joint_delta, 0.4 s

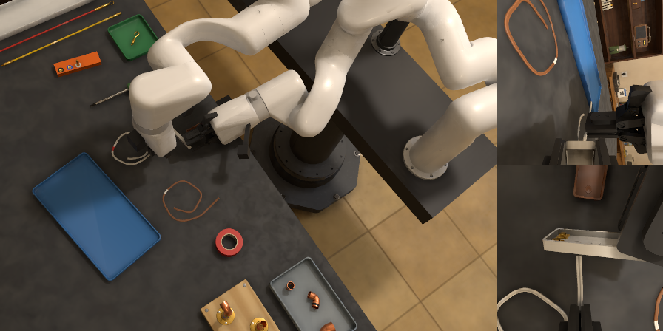R joints 59 63 -66 69 56 81 175, 658 -65 59, -1 0 -100, -7 100 0, 1. L joints 103 73 -61 129 26 -34 133, 566 -28 56, 95 -17 -27, 23 -24 94, 24. Camera 926 374 1247, -32 -21 -92, -78 61 13

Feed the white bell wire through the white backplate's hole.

R502501496502503502499499 L496499501499497497500476
